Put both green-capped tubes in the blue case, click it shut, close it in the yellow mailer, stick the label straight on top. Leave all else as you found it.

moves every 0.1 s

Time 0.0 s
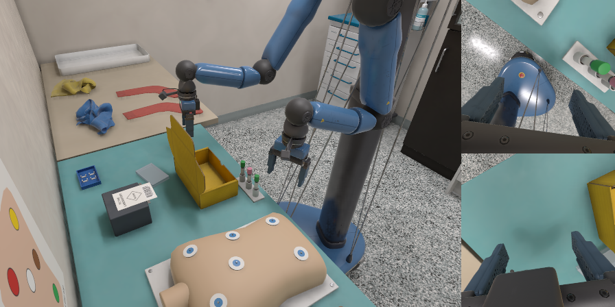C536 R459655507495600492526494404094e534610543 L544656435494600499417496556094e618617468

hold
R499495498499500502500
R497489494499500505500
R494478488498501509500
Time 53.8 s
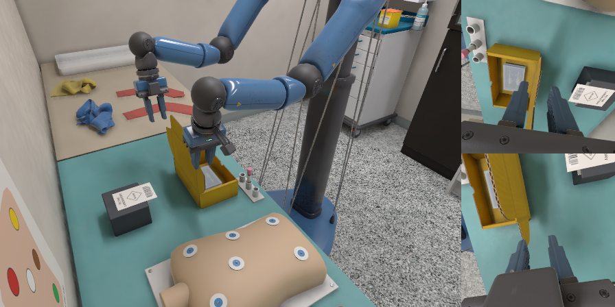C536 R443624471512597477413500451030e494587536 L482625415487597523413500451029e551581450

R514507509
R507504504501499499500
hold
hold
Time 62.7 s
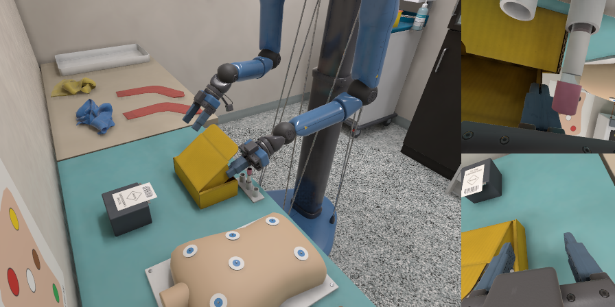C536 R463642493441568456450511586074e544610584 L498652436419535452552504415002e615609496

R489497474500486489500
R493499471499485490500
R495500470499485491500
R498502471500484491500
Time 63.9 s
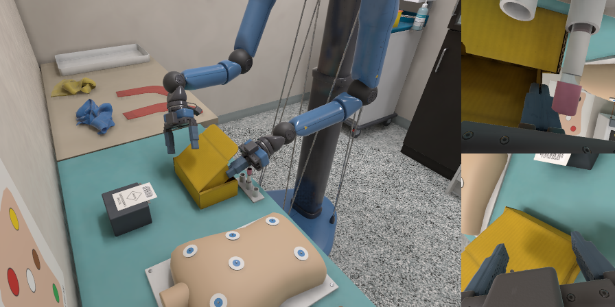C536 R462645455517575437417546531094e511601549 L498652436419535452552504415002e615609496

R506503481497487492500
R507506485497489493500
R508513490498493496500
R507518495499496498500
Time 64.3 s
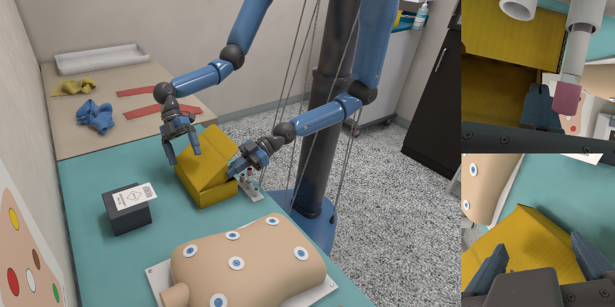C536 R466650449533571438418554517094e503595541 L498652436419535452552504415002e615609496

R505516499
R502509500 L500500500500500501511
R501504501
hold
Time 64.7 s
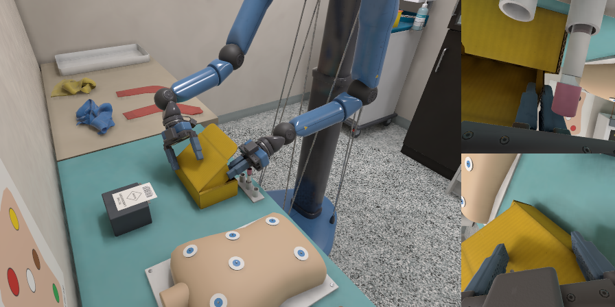C536 R466653449534570438418554516094e502594540 L498652436419534452552504415013e615609496

hold
L500499500
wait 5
R501501500
hold
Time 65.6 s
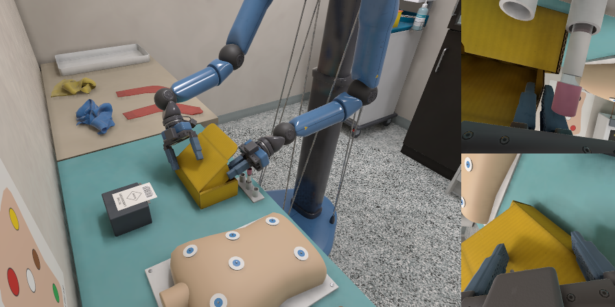C536 R466653449534570438418554517094e502594541 L498652436419534452552504415013e615609496

hold
hold
L505498503
L510496505
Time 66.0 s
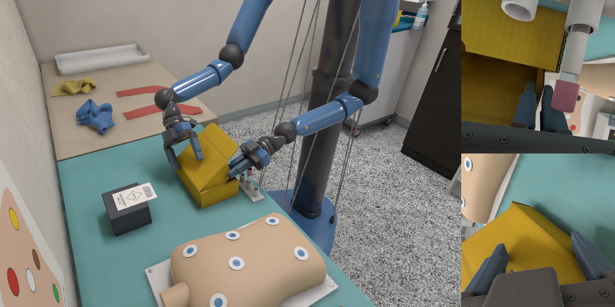C536 R466654449534570438418554517094e502594541 L499651436419534452552504415013e616609496

L515494508
L517492511500500500487
L514493511499501498500
L508494510497502497500
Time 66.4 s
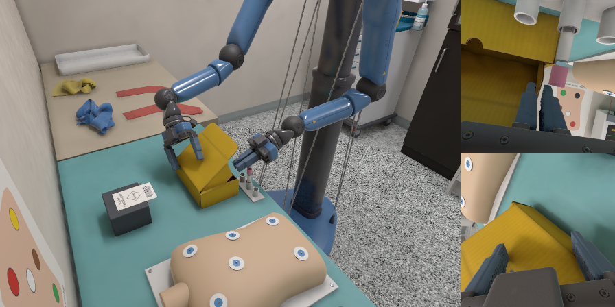C536 R467653449534570438418554517094e502594541 L505649440419535453551503414010e623608499

L504494514494505494500
L502493519492507491500
L501492520491508489500
L500492521490509489500
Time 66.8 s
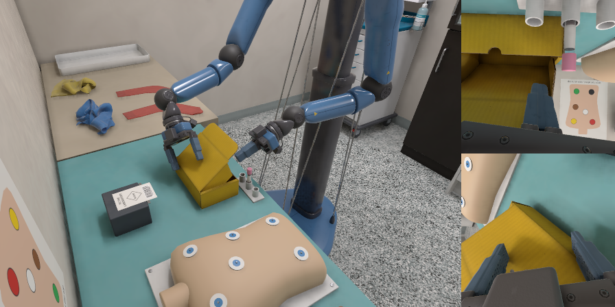C536 R466654449534570438418554517094e502594541 L506646448420540456542487410000e628606499

L500492521490510489500
L500491521490510489500
L499491520490510489500
L498492518490511490500
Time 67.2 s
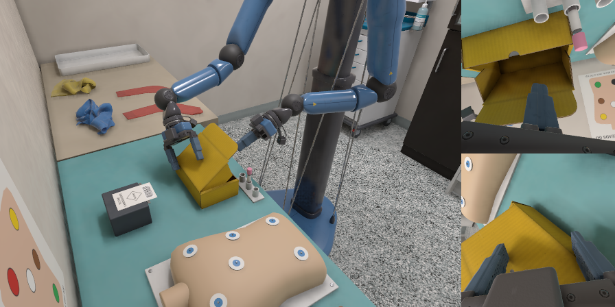C536 R467653449534570438418554517094e502594541 L506642458421548462522465409000e630606497

L498492517490511490500
L498491517490510489500
L496491516490510490500
L495491515490511490500
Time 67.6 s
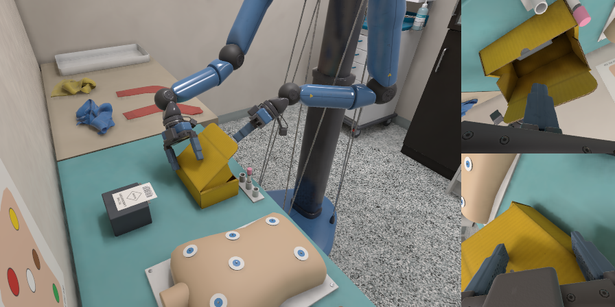C536 R467653449534570438418554517094e502594541 L505638465424555467500449414000e629606494

L495491514490511490500
L494492513490511490500
L493493512490511489500
L493493511490511490500
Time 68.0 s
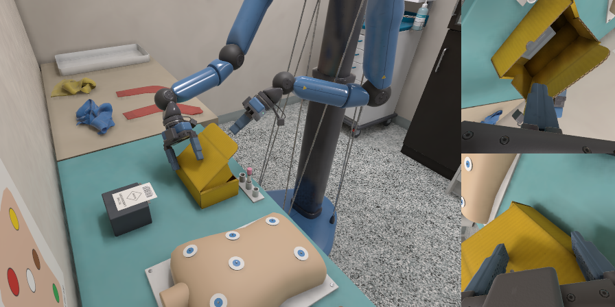C536 R467653449534570438418554517094e502594541 L502634471428563470477438425000e624608492

L492493511491511490500
L492493510491511490500
L491494509490511490500
L491495509490512490500
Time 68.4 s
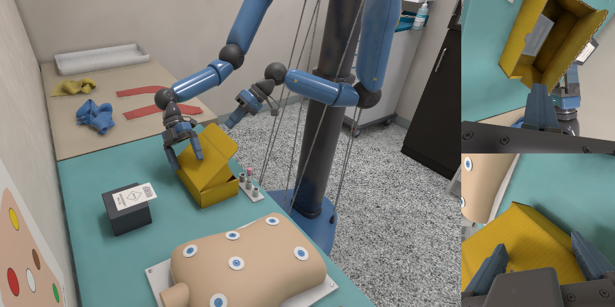C536 R467653449534570438418554517094e502594541 L499632475433568472458433439000e616609491

L490495508491512490500
L490495507491512491500
L489495506491512491500
L490496505492511491500
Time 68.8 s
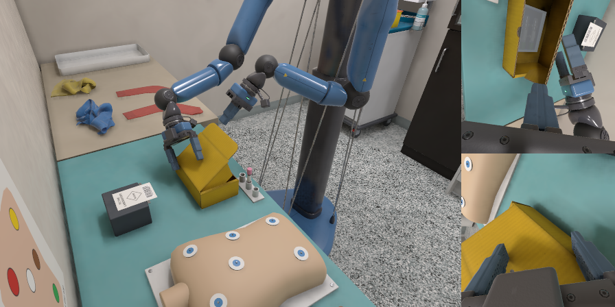C536 R466653449534570438418554517094e502594541 L493630478439575474436434461000e607610491

L493497504494508494500
L495498502496506496500
L498499501498503498500
hold
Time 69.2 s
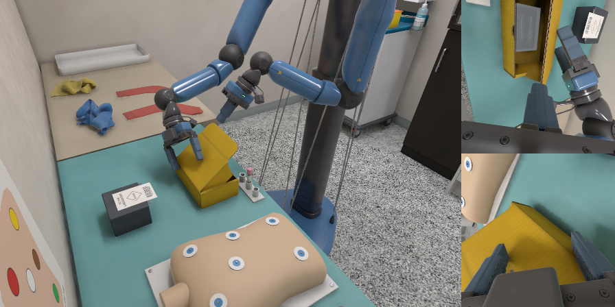C536 R466654449534570438418554517094e502594541 L491629479441577475430436469000e602610491

hold
L500499500
L499499500
L494500498500499498500
L489502496500499497500
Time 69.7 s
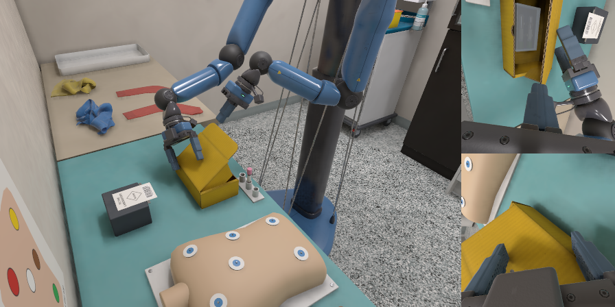C536 R467653449534570438418554517094e502594541 L491629479441577475430436469000e600610491

L492506497499499500500
L498509499498500505500
L503510501497501509500
L505512501495500511500
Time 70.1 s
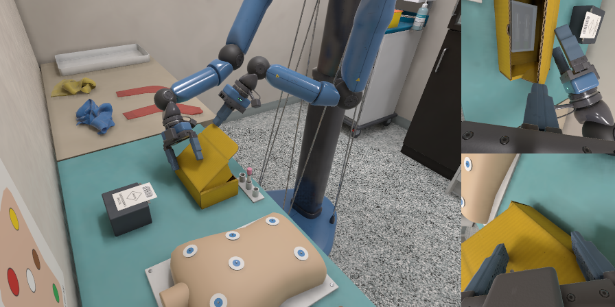C536 R466654449534570438418554517094e502594541 L489632478438573472433432470000e602610491

L505515500494500513500
L504517500494501514500
L502519500494501513500
L499520499495500512500
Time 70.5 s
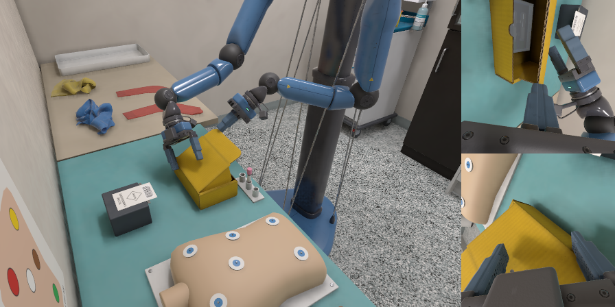C536 R466653449533570437417553516094e502594540 L491638479425557466448418478000e615609490

L496520497495500512500
L494519496495501512500
L491518495495501512500
L490516495496500511500
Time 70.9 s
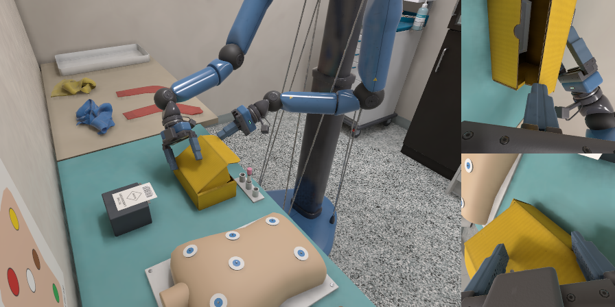C536 R466653449533570437417553516094e502594540 L490646478416540462464408485000e617609489

L490514495496500510500
L490512494496500511500
L489510494495500512500
L489509494495501512500
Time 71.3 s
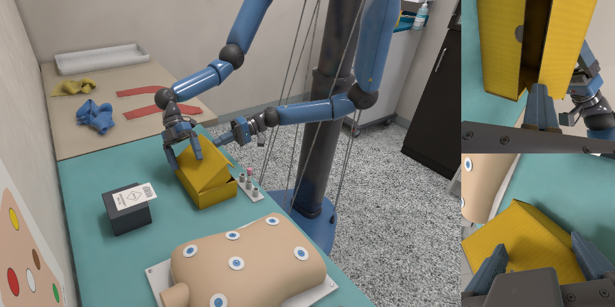C536 R466653449533571437417553516094e502594541 L486652476411522460479403491000e612610490

L488507494495501512500
R502502501 L488505494495500511500
R501505501 L492503496497500508500
R501510501 L497503499499501505500
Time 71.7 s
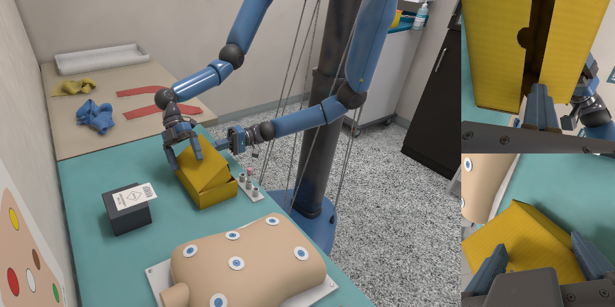C536 R466653449533570437417554516094e502594540 L482654474409506460494400498000e604610491

R502511501 L499503500
R502512501 L500502500
R502512501 L500500500
R502512501
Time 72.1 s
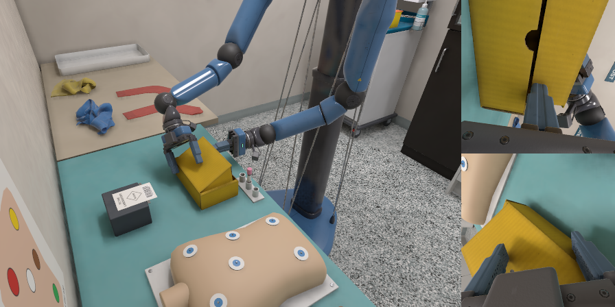C536 R466657449534570437418555517094e500593539 L482656474408504460497400498000e603610491

R502512501 L500498500
R502511501 L500498500
R502511502 L501498501
R503511502 L503497502
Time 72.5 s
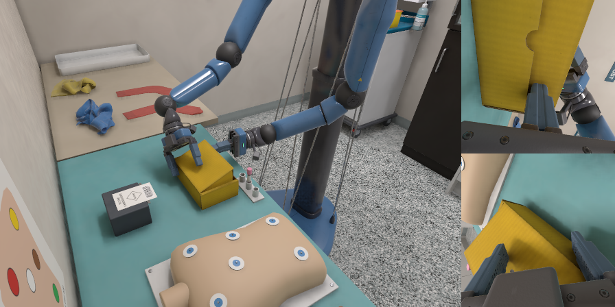C536 R466659449534569436418555516094e499592538 L483656474408504460496400498000e603610491

R503512502 L506496504
R503512501 L510496505
R501508498500496505500 L514496507
R499504496498493507500 L516496509
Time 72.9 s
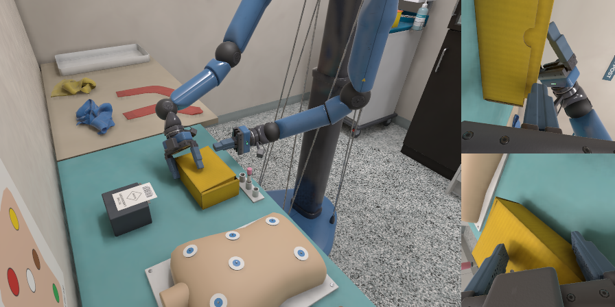C536 R466663449534570438417554514094e499591537 L487655477408504460497400499000e608610490

R499504496497493508500 L510497505
R500506497497494507500
R500506498
R500505499500499502500
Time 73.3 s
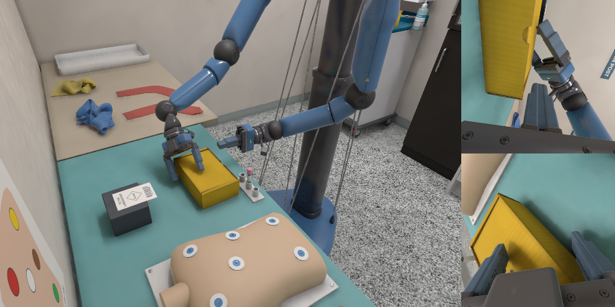C536 R466664448535570437412548505094e497589535 L490654478408503460497400499000e611610490

R500505500 L500500500
hold
hold
hold
hold
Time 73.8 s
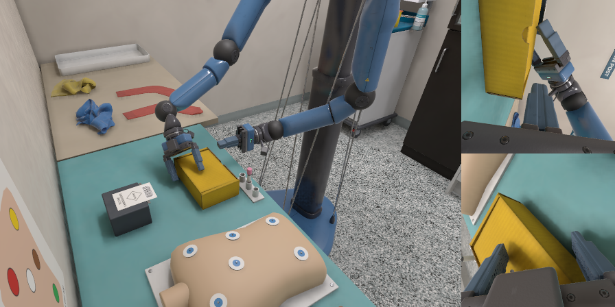C536 R466664447535570437412548504094e497589535 L490654478408503460497400499000e611610490

hold
L499501499
hold
hold
hold
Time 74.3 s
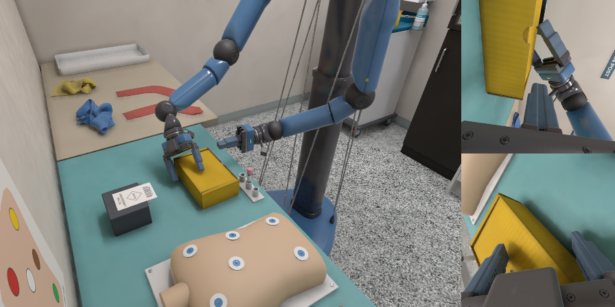C536 R466664448535570437412548504094e497589535 L490654478408503460497400499000e610610490

R500496500 L502497496500498498526
R499485500 L506492492501495495500
R496470500 L509488487503492492500
R494461505499501502500 L508485482505491490500
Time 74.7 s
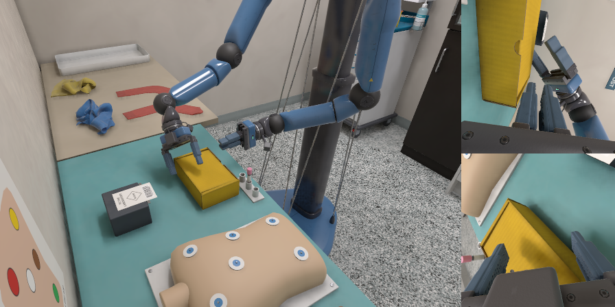C536 R465654448533570437412546505094e500592538 L493650474413513453488401495017e615609489

R490465516499503502500 L499486477507491488500
R487476527499505501500 L488489473507491488500
R487490537500507500500 L478492469507491489500
R490500542501508500500 L471495465508492491500
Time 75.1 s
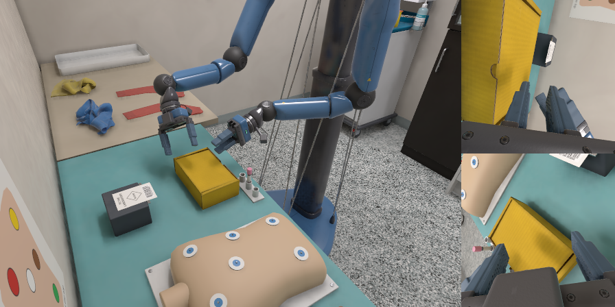C536 R460646461526571435412545513094e505599548 L486646461424533444473406481026e611610490

R495504534501507499500 L468497463507495492500
R499503522500505499500 L468498463506497493500
R500502510 L467500464506499494500
R501501503 L466502465506501495500
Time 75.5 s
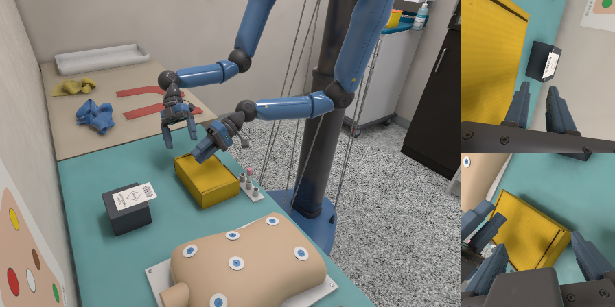C536 R459647470523571433413545519094e510603556 L471645444429545446465411471026e593609489

L464505467505504494500
L462507470504506494500
L461508473503508494500
L463507476502508494500
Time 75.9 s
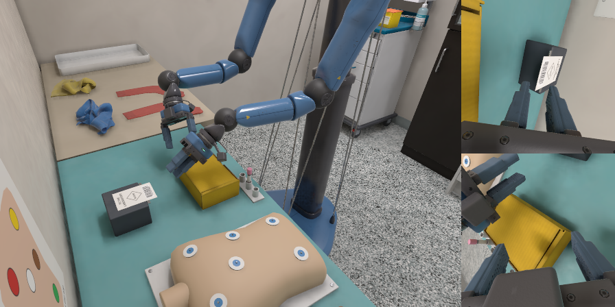C536 R459647470523571433413545519094e511603556 L454648430429554455455416470026e573604482

L472505481501506496500
L483504488500505497500
L493502495
hold
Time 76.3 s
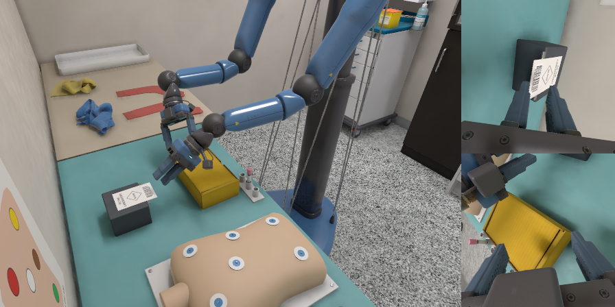C536 R459647470523571433413545518094e510603556 L447650425429557459450418473026e563599476

L500499501
hold
L499501500
L496506499501500500500
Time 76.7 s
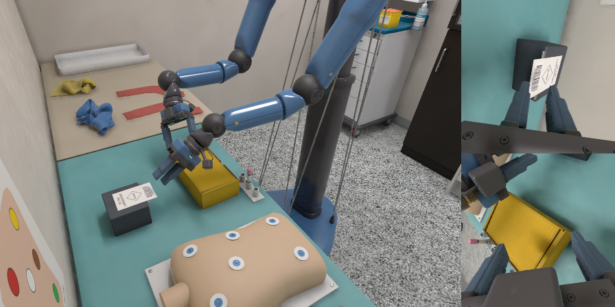C536 R459647470523571433413545518094e510603556 L447650426429557460450418472026e562599476

L492511497
L487514493
L483513491
L484506493
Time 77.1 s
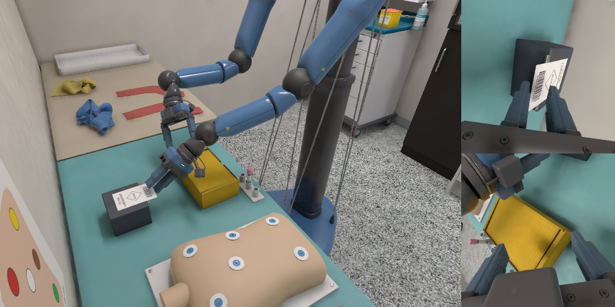C536 R459647470523571433413545518094e510603556 L440656422428557460450418472026e553592472

L489499495
L495495497
L499494499
L500495500
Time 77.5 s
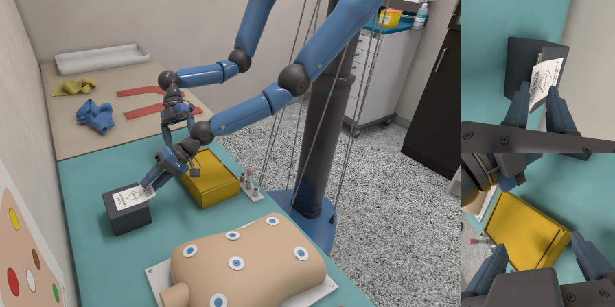C536 R459647470523571433413545518094e510603556 L438654421429557460450418472026e549589470

hold
hold
L500500500500500500474
hold
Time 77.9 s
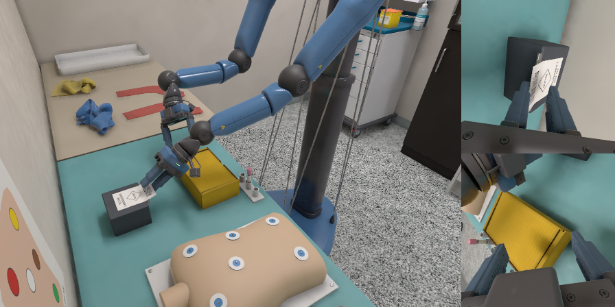C536 R459647470523571433413545518094e510603556 L438654421429557460450418472026e549589471

hold
hold
hold
hold
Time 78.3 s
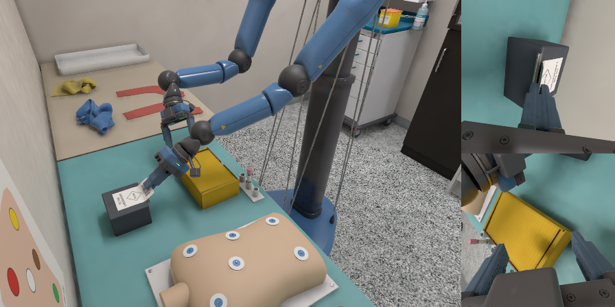C536 R459647470523571433413545518094e510603556 L438654421429557460450418472000e550589471

hold
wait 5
L501500500
hold
hold
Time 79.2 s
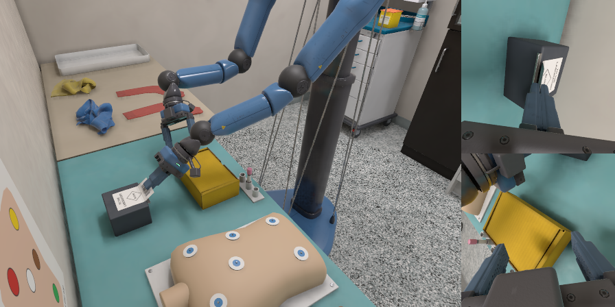C536 R459647470523571433413545518094e510603556 L438654421428557460450418472000e550589471

L501493500
L500484500
L499472499
L500463500
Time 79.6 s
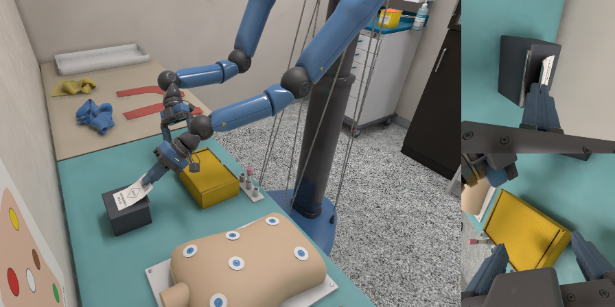C536 R459647470523571433413545518094e510603556 L438647421429558460450418472000e552592472

L507464504499499500500
L518473511499498500500
L530485519499497500500
L540494526500496500500
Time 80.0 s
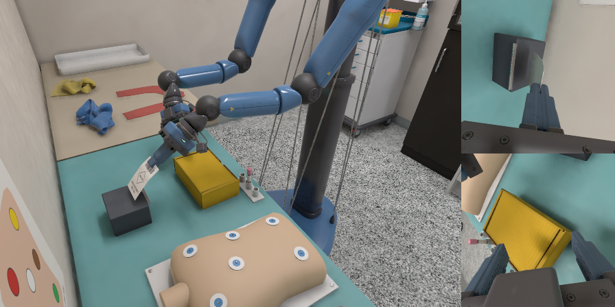C536 R459647470523571433413545518094e510603556 L446635426430557458450418471000e563599477

L545496527500495501500
L546495527500496503500
L546495527499497504500
L544496527498499503500
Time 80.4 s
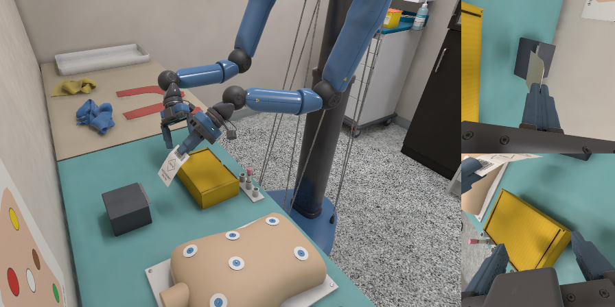C536 R459647470523571433413545518094e510603556 L466633438431555453455416469000e584608486

L539501530499501501500
L534507533500503499500
L525509528501503497500
R499500501500500500460 L516508520502503497500
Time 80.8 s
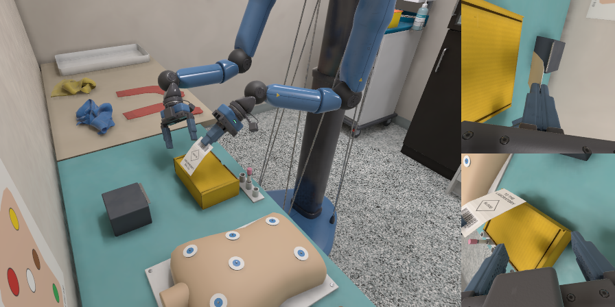C536 R459647470523571433413545518094e510603556 L480634450430555455454417470000e601610490

R497501504500499502460 L507505510
R496501508500496504460 L501502503
R495501512499493508460
R494501513497491511460
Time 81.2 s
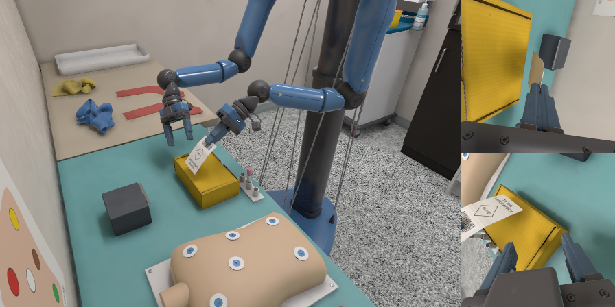C536 R458647473522572434409539513059e511604557 L483636454430557457451418470000e603610491

R497500507497490512460
R500498498497490513460
R503497488496490514465
R505495481496490513500
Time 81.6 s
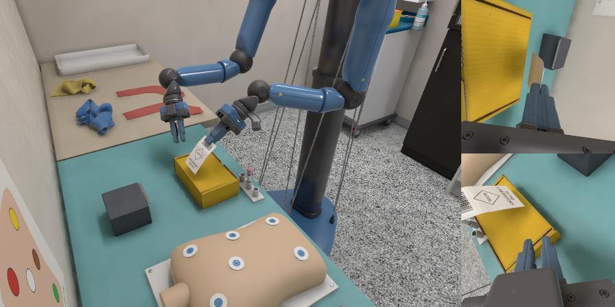C536 R457647473518572433402521496006e512604558 L483636454430557457451418470000e603610491

R507493474496490512500
R508492470496491512500
R508493475497493509500
R507495482498496506500
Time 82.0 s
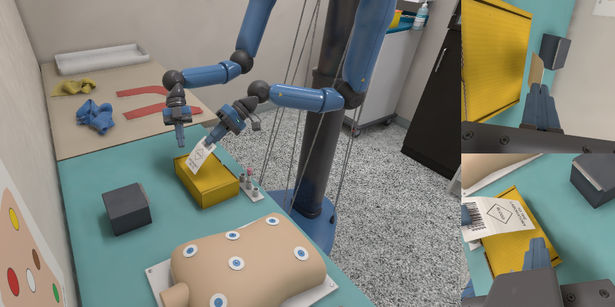C536 R460644462515571431402504483000e512603554 L483636454430557457451418470000e603610491

R504497491499498503500
R501498498
hold
R500500500
